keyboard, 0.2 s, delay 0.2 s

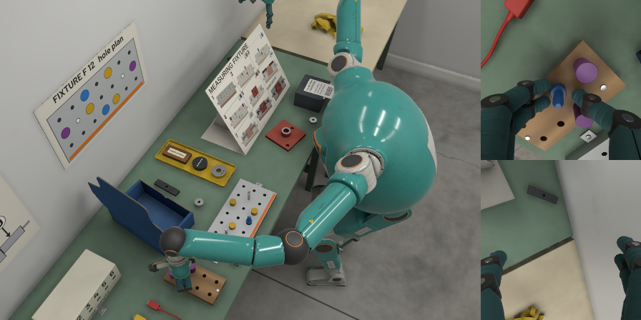R 54 1015 1530, -29 91 28, -68 -41 61, 126, tips 0 -75 146, 12 74 147, -12 74 147. L -175 1229 511, 0 100 0, -21 0 98, 24, tips 0 21 146, 12 -20 147, -12 -20 147. Base. Camera 1272, -1 79 61, 100 1 0

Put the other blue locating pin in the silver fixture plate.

-
